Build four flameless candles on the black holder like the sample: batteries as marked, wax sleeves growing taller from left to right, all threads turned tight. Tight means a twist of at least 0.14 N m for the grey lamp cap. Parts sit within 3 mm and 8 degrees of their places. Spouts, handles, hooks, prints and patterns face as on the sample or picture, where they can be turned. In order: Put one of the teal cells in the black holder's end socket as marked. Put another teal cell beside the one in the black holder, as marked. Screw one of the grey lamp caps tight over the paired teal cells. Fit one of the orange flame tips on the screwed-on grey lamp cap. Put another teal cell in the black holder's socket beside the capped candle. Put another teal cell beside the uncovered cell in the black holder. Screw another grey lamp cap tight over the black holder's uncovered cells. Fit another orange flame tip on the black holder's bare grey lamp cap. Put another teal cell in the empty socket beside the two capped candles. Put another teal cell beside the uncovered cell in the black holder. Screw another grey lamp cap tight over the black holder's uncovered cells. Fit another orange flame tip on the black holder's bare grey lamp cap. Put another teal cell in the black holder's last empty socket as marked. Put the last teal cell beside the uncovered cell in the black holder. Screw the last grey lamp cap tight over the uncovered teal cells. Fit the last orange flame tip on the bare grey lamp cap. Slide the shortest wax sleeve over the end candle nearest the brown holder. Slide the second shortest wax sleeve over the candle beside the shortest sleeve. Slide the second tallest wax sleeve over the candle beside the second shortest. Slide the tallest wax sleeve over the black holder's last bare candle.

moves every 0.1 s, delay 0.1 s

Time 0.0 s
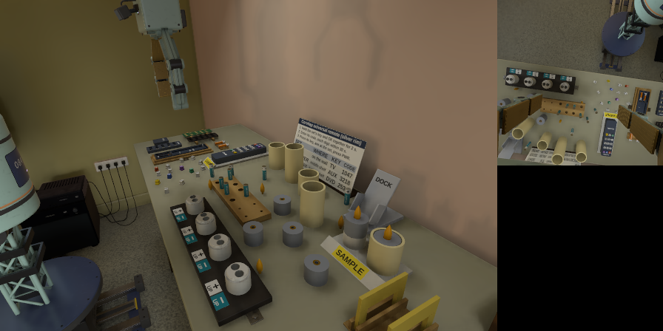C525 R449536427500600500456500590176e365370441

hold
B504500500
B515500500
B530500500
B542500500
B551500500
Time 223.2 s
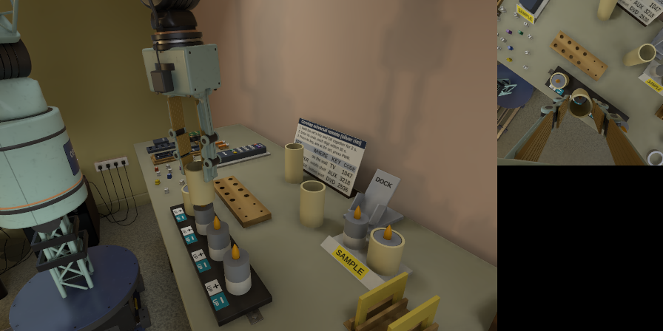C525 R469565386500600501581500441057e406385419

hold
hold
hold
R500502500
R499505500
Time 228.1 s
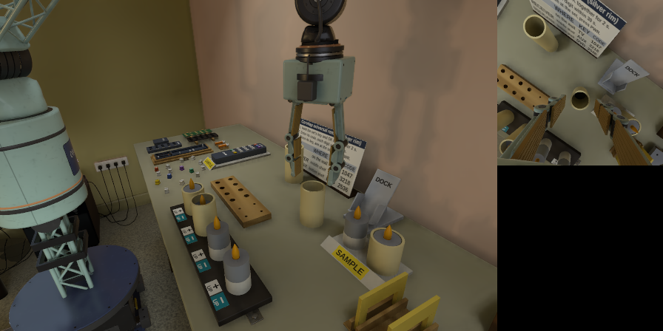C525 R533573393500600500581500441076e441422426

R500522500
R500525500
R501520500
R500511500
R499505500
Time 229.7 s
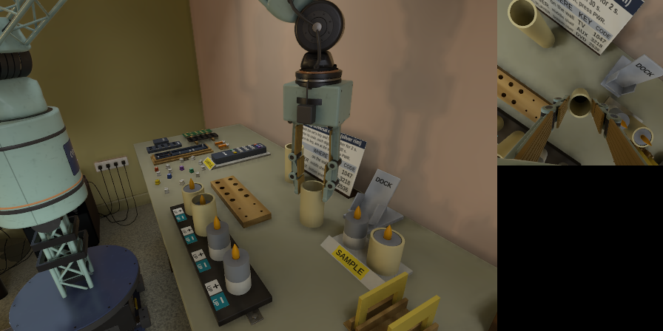C525 R533583393500600500581500441057e444428425

R472471484
R465469479
R462470479
R461471478
R461471478
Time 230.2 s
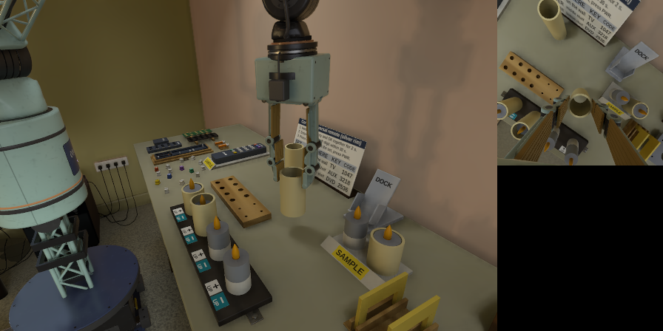C525 R518569385501600500581499441057e431411421

R460472477
R460472478
R460473477
R460477477
R459489476
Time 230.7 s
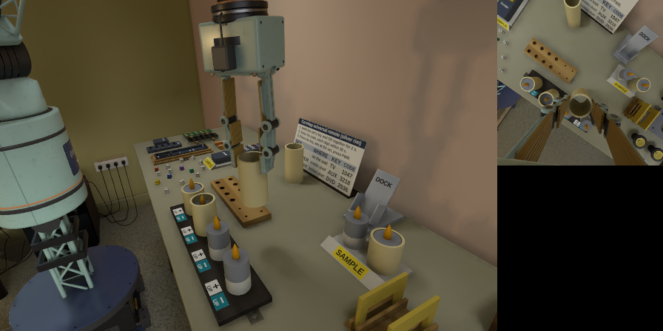C525 R496553374502600500581499441057e414393417

R461504478
R473521485
R486529492
R495526497
R498516499
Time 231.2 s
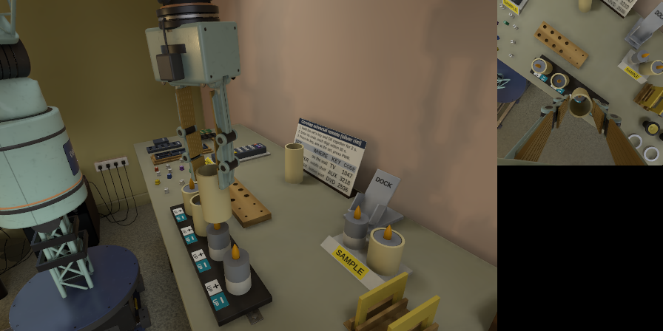C525 R479558365501600501581499441057e407391410

R499506500
R500501500
hold
hold
R500502500
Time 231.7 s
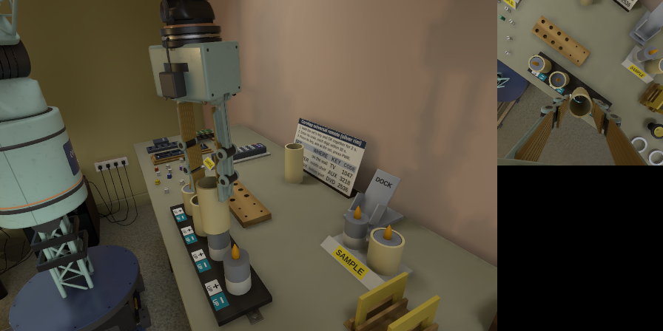C525 R478562365500600500581500441057e409393409

R500505500
R501510500
R501514500
R500520500
R499524500
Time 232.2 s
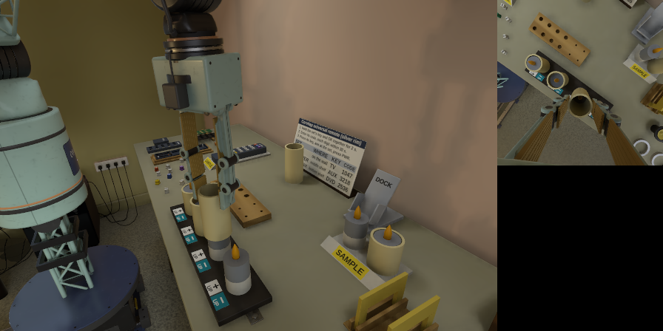C525 R479567365500600500581500441057e411395408

R500526500
R500525500
R500519500
R500511500
hold
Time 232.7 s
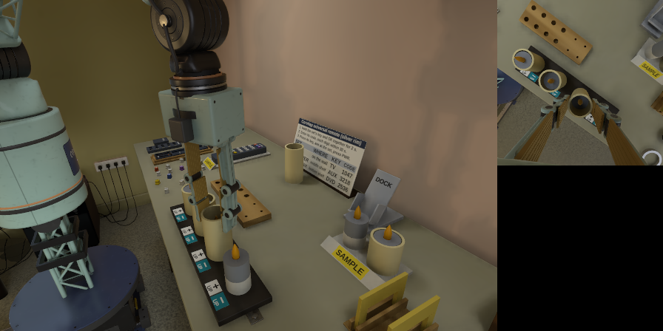C525 R479580365500600500581501441057e416403404

R500501500
hold
R500500500
R500500500500500500513
hold
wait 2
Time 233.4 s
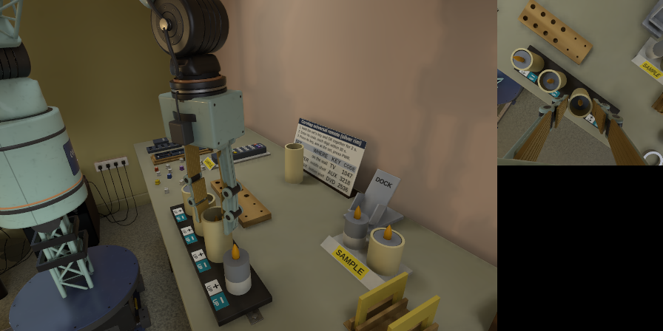C525 R478581365500600500581500441069e417404404

hold
hold
R500492500
R501482501500500500506
R504470508
R510464517500500500500
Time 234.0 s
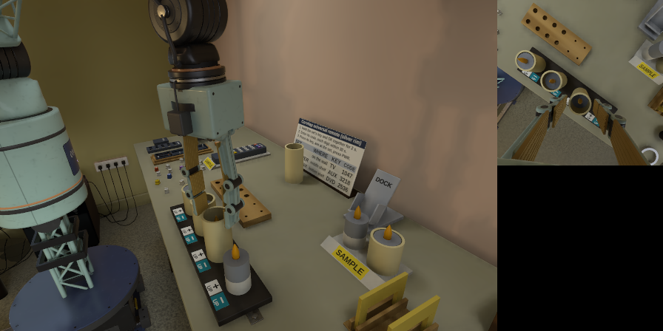C525 R479577365500600500581500441070e415401405

R518470530
R524482541
R528494547
R528497549
R528500548
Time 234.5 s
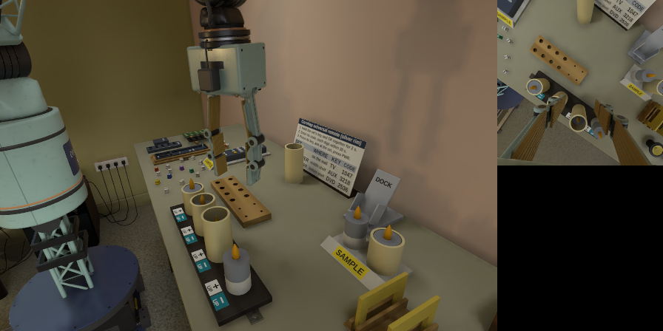C525 R491564385500600499581500441076e416394419

R527501548
R527501548
R528500548
R528500547
R528500547
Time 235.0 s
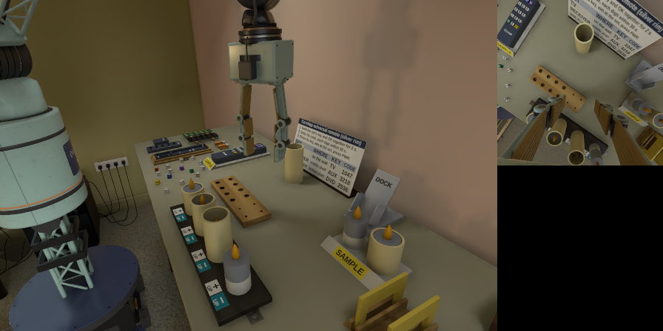C525 R507564411499600499581500441076e425397435

R527500548
R528500548
R528501548
R527503547
R524507541
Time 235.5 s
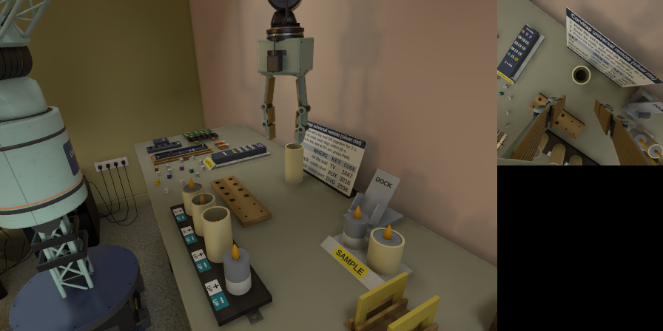C525 R523564437499600499581500441076e434402451

R520509533
R513511521
R506511510
R502506502
R500501500
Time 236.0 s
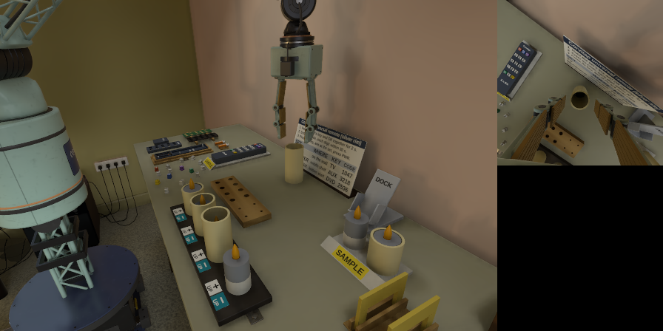C525 R531568449499600499581500441076e440409460

hold
hold
hold
hold
R500506500
R500514500
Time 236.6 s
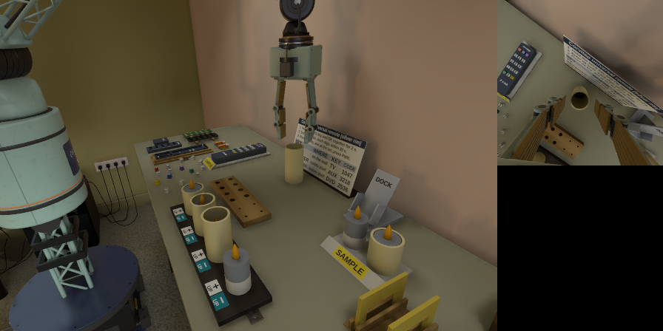C525 R531569449500600500581500441076e440409459

R500522500
R500524500
R500519500
R500512500
hold
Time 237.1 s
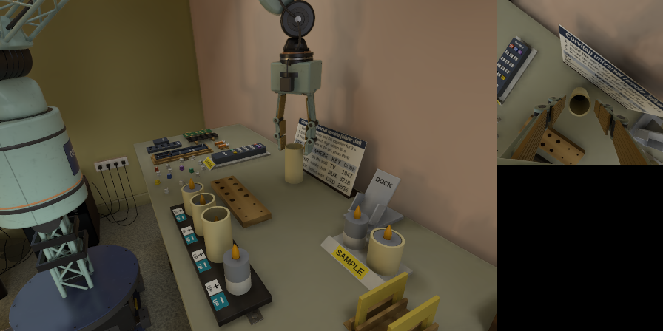C525 R531579449500600500581500441076e444415459

R500502500
hold
R500500500500500500479
hold
hold
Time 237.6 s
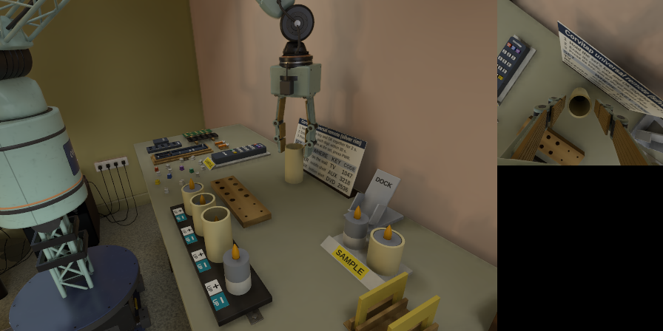C525 R531580449500600500581500441076e444416459

hold
hold
hold
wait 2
R499493497
R497486492
